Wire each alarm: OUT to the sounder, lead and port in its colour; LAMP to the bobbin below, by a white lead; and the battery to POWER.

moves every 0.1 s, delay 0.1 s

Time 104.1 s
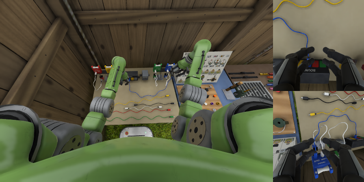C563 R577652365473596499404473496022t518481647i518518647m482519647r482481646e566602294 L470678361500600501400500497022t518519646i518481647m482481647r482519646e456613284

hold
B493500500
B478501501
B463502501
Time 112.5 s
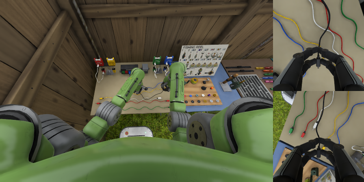C563 R558669342500600501434499575000t518497647i518506648m482511645r482489645e549614265 L502687344502600500437501423000t518503646i518495647m482489645r482511645e465612277

R475479503500472500500 L495499510500528500500
R475479504500472500500 L496499510500528500500
R475480505500472501500 L496499511499528500500
R475482505500472501500 L495500511499528500500
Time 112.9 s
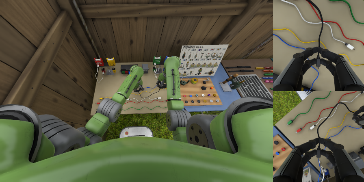C563 R547660344500600501409499541000t518497647i518506648m482511645r482489645e547611268 L500687349502600498411501455000t518503646i518495647m482489645r482511645e466613282

R476485505500474500500 L495501512500526500500
R476489505500477500500 L496502511500523500500
R479496504500482500500 L497504510500518500500
R483502504500487500500 L497505508500513500500
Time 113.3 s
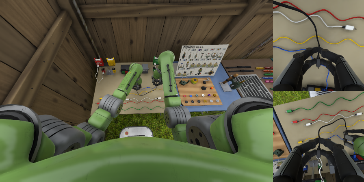C563 R537655347499600501400499506000t518497647i518506648m482511645r482489645e545609272 L498688354501600496400500490000t518503646i518495647m482489645r482511645e467612287

R490502502500493500500 L498503504
R496500500 L499500500501502500500
hold
L500499498
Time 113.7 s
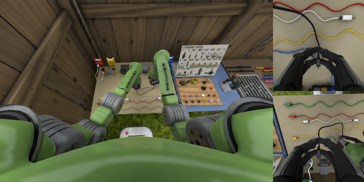C563 R534655348500600500400500496000t518497647i518506648m482511645r482489645e544610272 L498690356500600497400500499000t518503646i518495647m482489645r482511645e467613288

hold
hold
hold
B506500500
